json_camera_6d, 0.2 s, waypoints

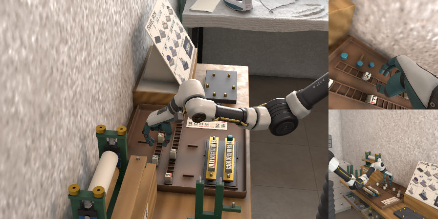R -21 108 1576, 0 84 55, -97 -13 20, 28, tips 15 25 124, 24 68 125, 6 69 125, -10 40 66, -22 39 60. Base. Camera 1874, -1 -84 -54
{"arm": {"position": [-0.021, 0.108, 1.576], "rotation": [-0.240, 0.531, -0.812, -0.971, -0.134, 0.199], "gripper": 0.028, "thumb": [0.015, 0.025, 0.124], "index": [0.024, 0.068, 0.125], "middle": [0.006, 0.069, 0.125], "ring": [-0.010, 0.040, 0.066], "little": [-0.022, 0.039, 0.060]}, "base": [0.000, 0.000, 0.000]}

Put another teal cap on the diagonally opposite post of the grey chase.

{"arm": {"position": [-0.063, 0.119, 1.566], "rotation": [-0.172, 0.530, -0.831, -0.985, -0.091, 0.146], "gripper": 0.028, "thumb": [0.015, 0.025, 0.124], "index": [0.024, 0.069, 0.125], "middle": [0.006, 0.069, 0.125], "ring": [-0.010, 0.041, 0.066], "little": [-0.021, 0.039, 0.060]}, "base": [0.000, 0.000, 0.000]}
